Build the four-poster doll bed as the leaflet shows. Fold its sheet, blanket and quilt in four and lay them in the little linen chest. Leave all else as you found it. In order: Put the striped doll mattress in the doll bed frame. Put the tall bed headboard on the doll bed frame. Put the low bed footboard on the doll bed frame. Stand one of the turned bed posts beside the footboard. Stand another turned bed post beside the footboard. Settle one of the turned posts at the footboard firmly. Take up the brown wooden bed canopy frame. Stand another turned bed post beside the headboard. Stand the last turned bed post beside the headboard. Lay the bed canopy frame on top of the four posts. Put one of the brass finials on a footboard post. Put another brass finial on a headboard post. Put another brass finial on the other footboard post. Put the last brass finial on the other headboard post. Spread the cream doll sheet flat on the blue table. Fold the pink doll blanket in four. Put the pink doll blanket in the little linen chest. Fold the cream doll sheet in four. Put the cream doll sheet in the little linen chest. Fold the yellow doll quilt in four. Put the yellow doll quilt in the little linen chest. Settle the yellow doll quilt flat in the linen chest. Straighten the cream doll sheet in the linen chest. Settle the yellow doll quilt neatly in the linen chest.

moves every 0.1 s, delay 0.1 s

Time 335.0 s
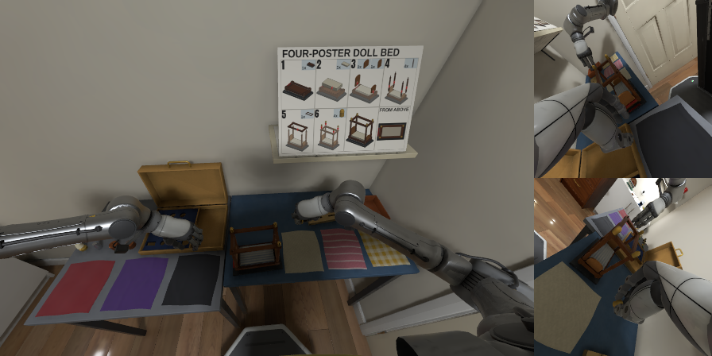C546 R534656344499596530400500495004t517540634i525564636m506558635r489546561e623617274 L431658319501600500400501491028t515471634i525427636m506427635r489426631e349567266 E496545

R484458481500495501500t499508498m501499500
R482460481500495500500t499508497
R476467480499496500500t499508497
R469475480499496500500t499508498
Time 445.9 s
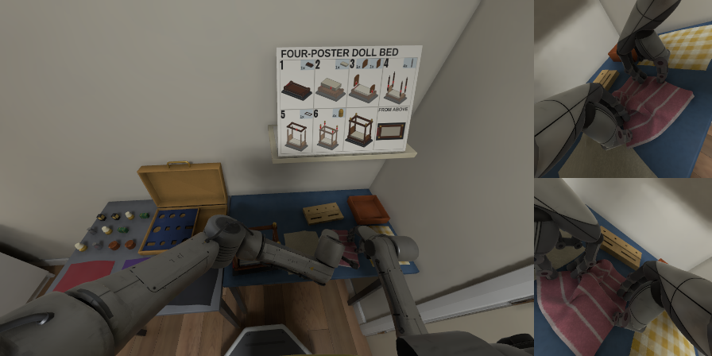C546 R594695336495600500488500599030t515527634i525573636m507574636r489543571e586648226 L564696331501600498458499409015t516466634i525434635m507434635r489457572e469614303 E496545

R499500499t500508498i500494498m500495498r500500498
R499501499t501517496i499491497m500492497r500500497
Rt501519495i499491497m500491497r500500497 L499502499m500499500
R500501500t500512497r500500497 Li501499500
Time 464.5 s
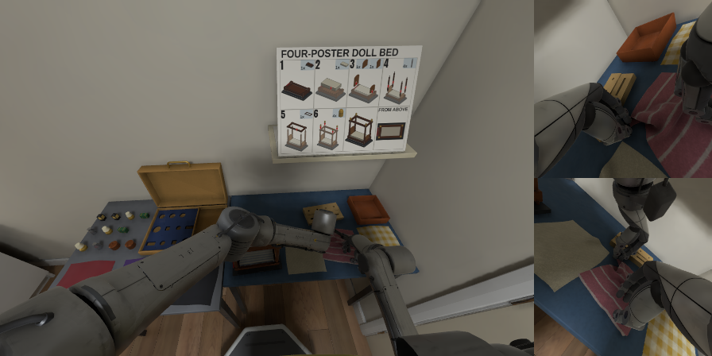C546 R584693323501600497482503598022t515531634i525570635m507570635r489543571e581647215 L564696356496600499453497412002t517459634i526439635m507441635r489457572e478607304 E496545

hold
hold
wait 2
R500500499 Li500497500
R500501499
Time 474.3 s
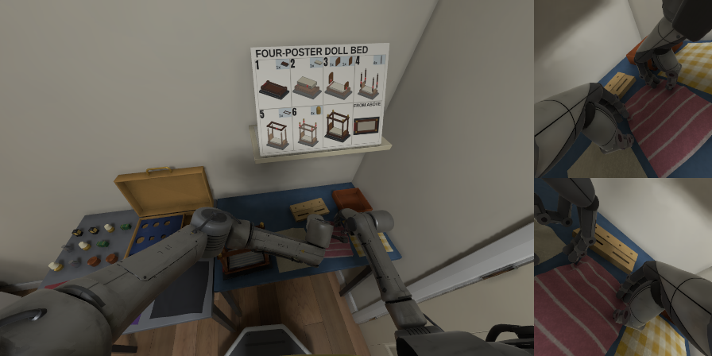C546 R585695357499600496473503596022t515531634i526569636m507570635r489543571e589647249 L552688346507600498485499401032t515473634i526425635m507425635r489457572e460612308 E496545

R494502501i500501500 L495499501
hold
Rm499501500
hold
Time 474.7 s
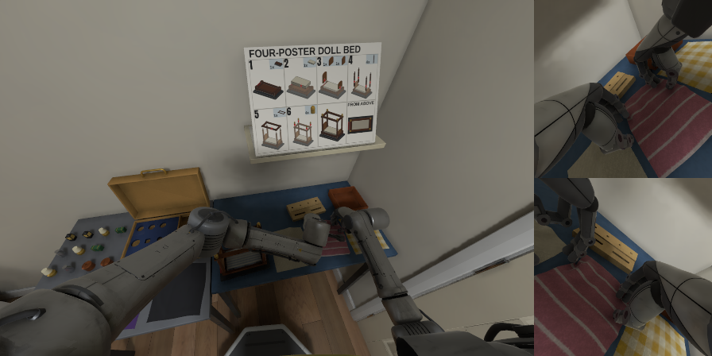C546 R583695358499600496472504596021t515531634i525569635m507569635r489543571e588647250 L550688347506600498486499401032t515473634i526425635m507425635r489457572e459612308 E496545

Rm499501501
Ri501502500m500501501
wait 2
R499499499500500500500m500502501
Ri500501501 Le503490507
Le505481512
Ri499499500 Le505482511
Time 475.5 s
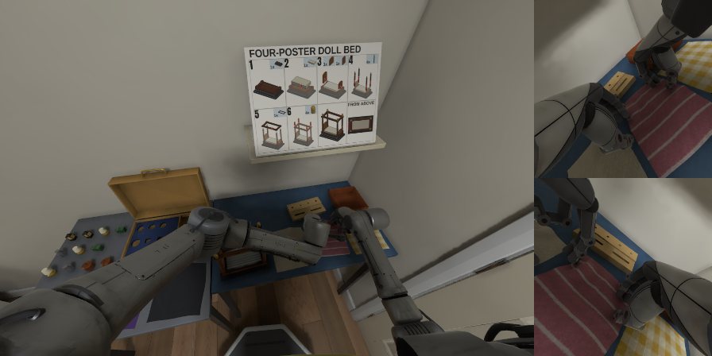C546 R583695358499600496472504596023t515531634i526571636m507570636r489543571e588647250 L550688347506600498486499401032t515474634i526425635m507425635r489457572e459608311 E496545

hold
hold
hold
R500493498
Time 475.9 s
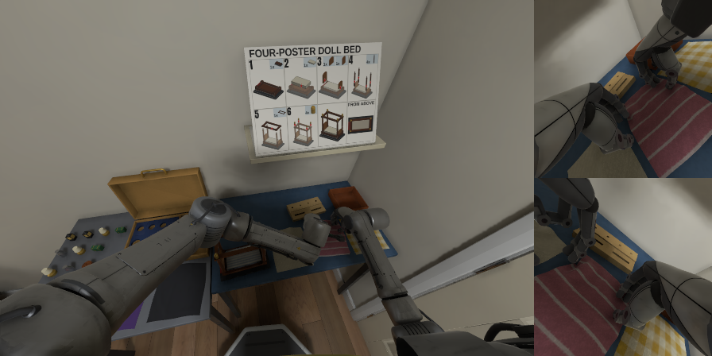C546 R583695358499600496472504596022t515531634i525570636m507570636r489543571e588647250 L550688347506600498486499401032t515474634i526425635m507425635r489457572e460606312 E496545

R500488496t500498500i500502500m501503500
R503487491501501501500 L502502500
R505491485501501503500 L506505501
R507496481502501504500t499496501i500503500m500503500 L508507501500500501500
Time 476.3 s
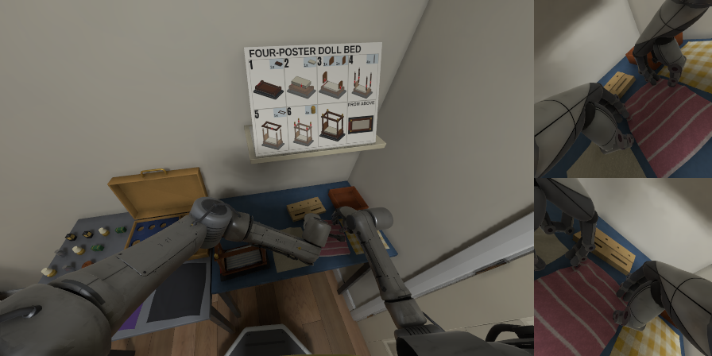C546 R584691355497600497473503596026t515530634i525572636m507573636r489543571e590646246 L552689347506600498486498401032t515474634i526425635m507425635r489457572e462607311 E496545

R508500481502501503500i500503500m499502500 L507508501
R505504486501501502500t500498500 L504509501
R502507493 L500509500501500500500
R499505497 L498506500
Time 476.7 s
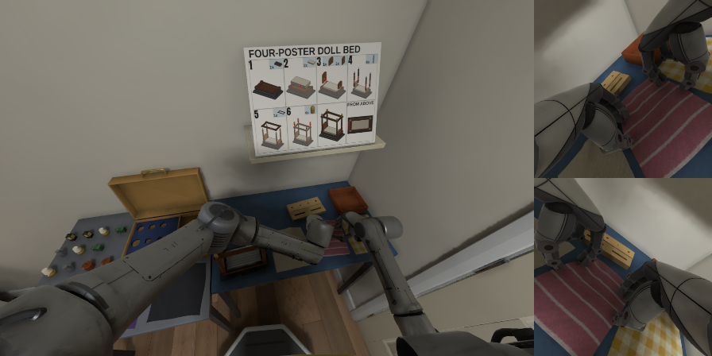C546 R586693350494600498474500597031t515527634i525575636m507575636r489543571e590647240 L553693348505600498486498401032t515474634i526425635m507425635r489457572e465609309 E496545

R499502499
hold
hold
hold
R499500499 L500501499
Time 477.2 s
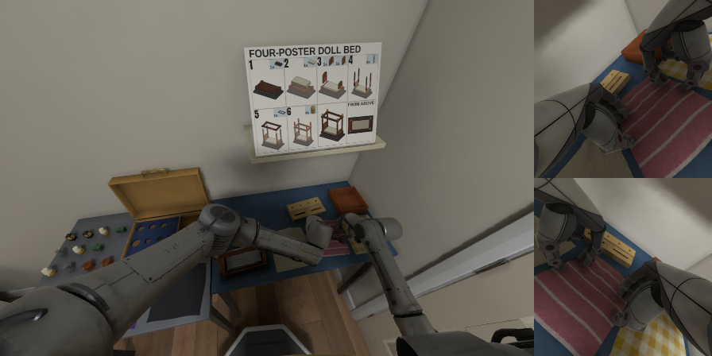C546 R586694350494600498474500597031t515527634i525575636m506575636r489543571e590647240 L553694348505600498486499401032t515474634i526425635m507425635r489457572e465609308 E496545

R499501499 L500502499
R499502499 L499503499
R499502499 L499503499
R499502499 L499503499
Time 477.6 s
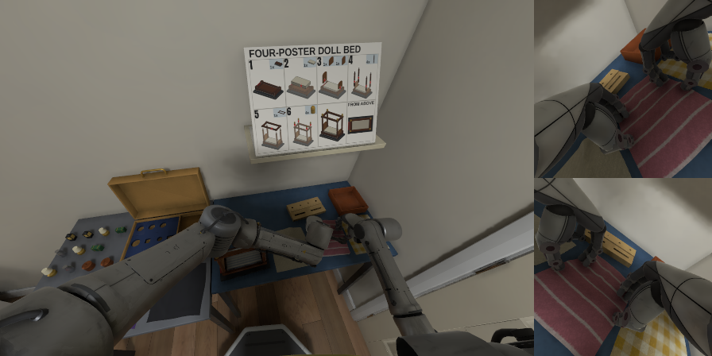C546 R586695350494600498474500597031t515527634i525575636m506575636r489543571e590647240 L554695348505600498486499401032t515474634i526425635m507426635r489457572e466610307 E496545

R499502499t500501500i500499500m500499500 L499503498t500498500i500501500m500501500
R499503499t500505499i500497499m500497499r500500499 L499503497t500495499
R499503499t500501500i500498500m500498500r500500501 Lt501490498i499504499m500503499r500500498
R499503499t500502500m500499500r500500501 L498503497t501483496i499507499m500506499r500500497
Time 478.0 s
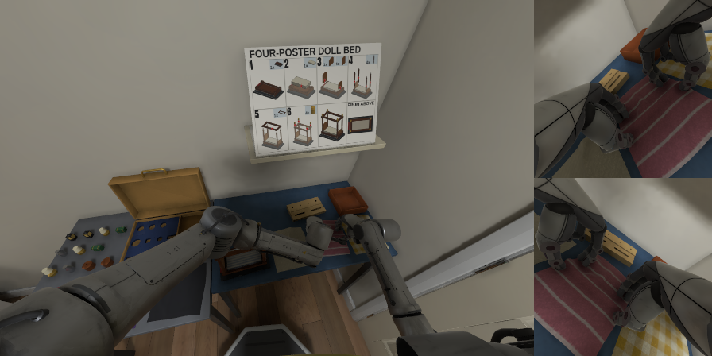C546 R586696350494600499474500597027t515529634i525572635m506572635r489543571e590647241 L554696348505600499486499401025t515469633i525426635m507427634r489457571e467610307 E496545

Rt501510498i500495499m500496499r500500498 L498503497t502480494i499510498m500509498r500500497
Rt502519494i499490497m500492497r500500497 L498502496t501485495i499508498r500500497
Rt502520494i499490497m500490497r500500497 Lt500490497i499507499m500506499r500500497
Rt500513496i499493498r500500497 L498501497t499495499m500504499r500500497
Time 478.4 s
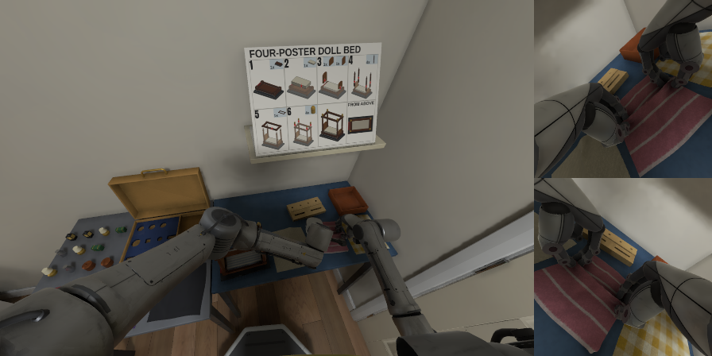C546 R586696350494600498474500597002t518546629i525564633m506564632r489543569e590647240 L554696347505600498486499401000t519450629i524436633m507437632r489457567e466611307 E496545

R500501498t499506498i499495499m500496499r500500497 L498501496t499495499i500505499m500504499r500500497
Rt499505499i499495500m500496500r500500497 L498502495t499494498i500506498m500504499r500499497
R500502499t499505499i499494499r500500497 L498502496t499494498i499507499r500499497
Rt499507498i499493498m500496499r500501497 L498502497t499493497i499508498m499504499r500499497
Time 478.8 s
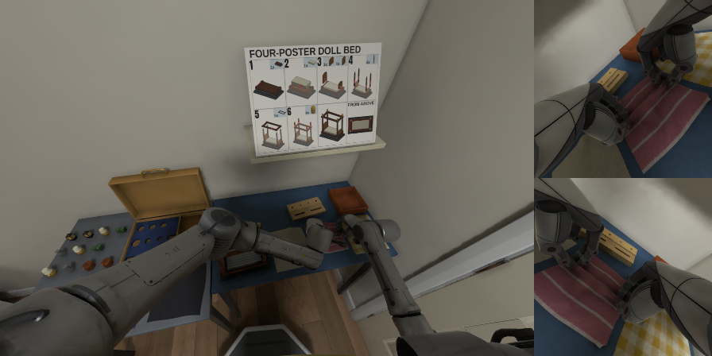C546 R586696350494600499474500597000t519548630i525562634m507560632r489544565e590647240 L554696346505600499486499401000t519450629i525436634m507439632r489456563e466611307 E496545

Rt500508497i499492498m500495498r500501497 L498502497t500492497m499504499r500499498
Rt500509497 L498503496t500491497i499508498m500505499
Rt500509497i499492498r500501498 L498503496t500491497r500498499
Rt500510496m499495498 L498503496t500490496i498509497
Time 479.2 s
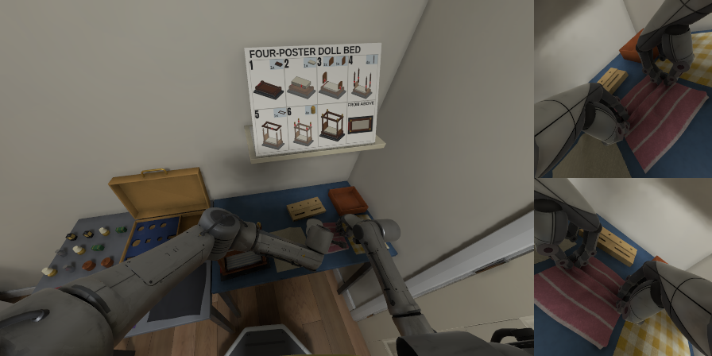C546 R586696350494600499474499597000t519548630i525562634m507560633r489545562e590647241 L554696345505600499486500401000t519450630i526437634m507441633r489454561e466611307 E496545

Rt500510496i499491497m499494498r500501499 L498503496t500490496i498510497m500505498
Rt500510496r500501499 L498504496t500490496
Rt500510496 L498504496t500490496
R499502498t500511496m500494498 Lt500489496m499506498
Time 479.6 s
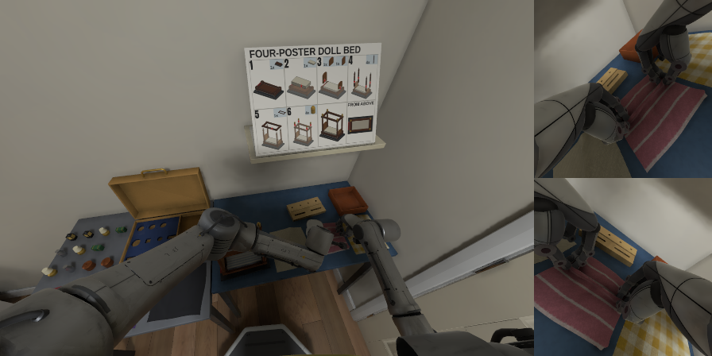C546 R586696350494600499474499597000t518548630i525561634m506559633r489546560e590647241 L554696344506600499486500401000t519450631i525437635m507441633r489453560e465612307 E496545

Rt500511496 L498503497t500489495
Rt500511495i498491497 Lt500489495i498511496
Rt500512495i498490497m500494497 Lt500489495m500506497
Rt500512495 Lt500489495
Rt500512495 Lt500489495
Rt500512495 Lt500489495
R500500498t500512495 L498500499t500489495
R500496499t500512495 L498497499t500489495
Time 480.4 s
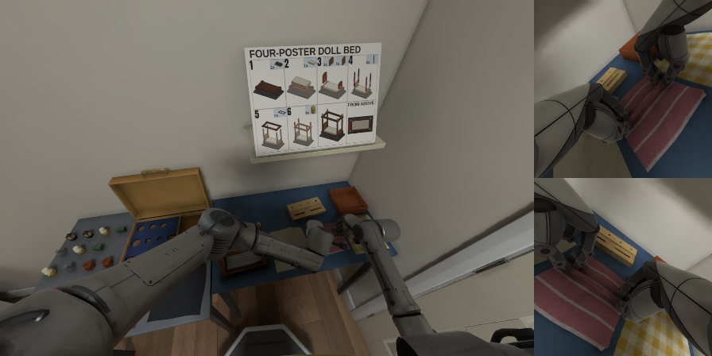C546 R586696350494600499474500597000t518548631i525561635m507559633r489546560e590647240 L554696344505600499486500401000t519450631i525437635m506441633r489453560e465612307 E496545

R500492500t500512495m500493497 L498493500t500489495
R499489500t500512495 L498489500t500489495
R499488500t500513495 L498488500t500489495
R499487500t501513495i498490496 L498488501500499500500t500489495
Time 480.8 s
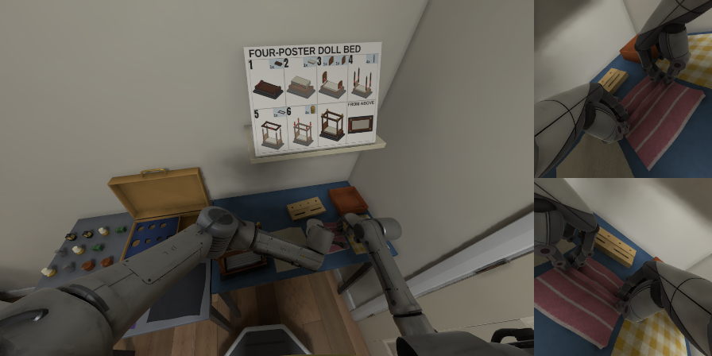C546 R585693350494600498474500597000t518548631i525561635m507558634r489546560e591647240 L553693343505600498486499401000t519450631i525437635m506441633r489453560e463610308 E496545

R499487501500499500500t501513495m499493497 L498488502500498500500t500489495
R499488502500498500500t501513495 L498488503500498499500t500489495
R499488503500497500500t501513494i498489496 L497489504500497499500t500489495
R499488503t501513494 L496489505500497500500t500489495e500493505
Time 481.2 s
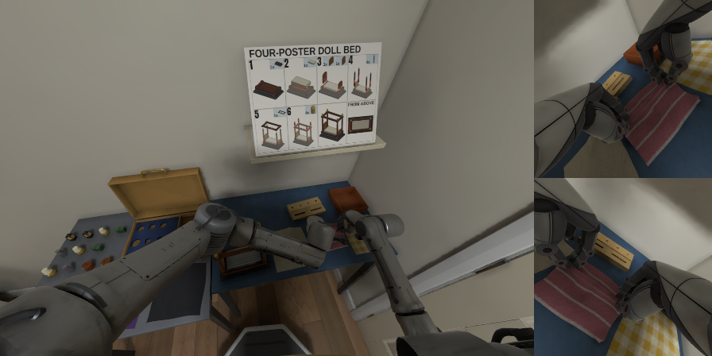C546 R585689351494600498472500596000t518548631i525561635m507559634r489546560e593646242 L553689345506600498488499401000t519450631i525437635m506441633r489453560e462609310 E496545

R498487504500498500500t501513494 L496488506500497500500t500489495
R498487504500498500500t501513494 L496488506501497500500t500489495
R499488504500498500500t501513494 L496489506500497499500t500489495
R499488504500498500500t501513494 L497488506500498499500t500489495
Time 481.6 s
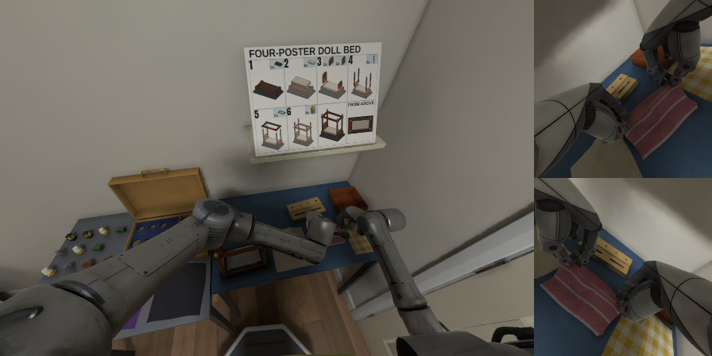C546 R585684352494600498469500595000t518548631i525561635m507559634r489546560e595645244 L552684348506600499493499400000t519450631i525437635m506441633r489453560e462606311 E496545

R498488505t501513494 L497488506500498500500t500489495
R498488506500500500500t501513494 L497488506t500489495
R499488506t501513494 L497489506t500489495
R499488506500501500500t501513494 L497489506t500489495
